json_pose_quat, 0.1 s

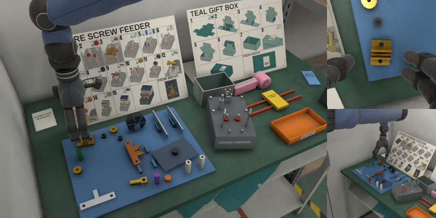R 884 -49 73, -11 6 -99, -84 52 12, 75, tips 0 -54 177, 15 43 178, -15 44 178. Base. Camera 268 198 734, 52 -51 -69, -69 -72 0
{"arm": {"position": [0.884, -0.049, 0.073], "rotation": [0.032, 0.487, -0.871, -0.052], "gripper": 0.075, "thumb": [0.000, -0.054, 0.177], "index": [0.015, 0.043, 0.178], "middle": [-0.015, 0.044, 0.178]}, "base": [0.000, 0.000, 0.000]}

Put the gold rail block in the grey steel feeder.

{"arm": {"gripper": 0.056, "thumb": [0.000, -0.043, 0.177], "index": [0.015, 0.034, 0.178], "middle": [-0.015, 0.035, 0.178]}}
